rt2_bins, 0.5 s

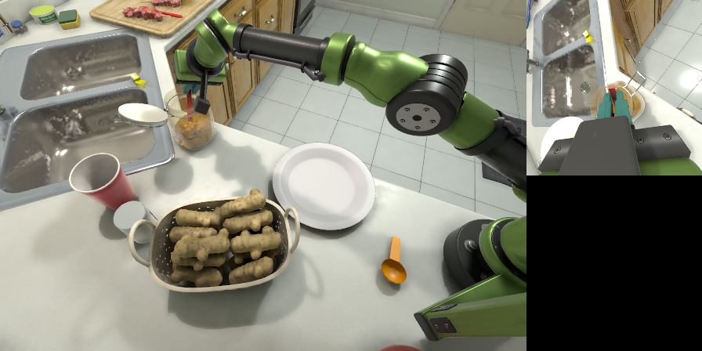R 572 464 154, 58 28 -77, 3 -95 -32, 10. Camera 46 476 533, 51 -19 -84, -35 -94 0

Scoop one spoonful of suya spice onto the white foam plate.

0 136 104 145 168 169 91 255
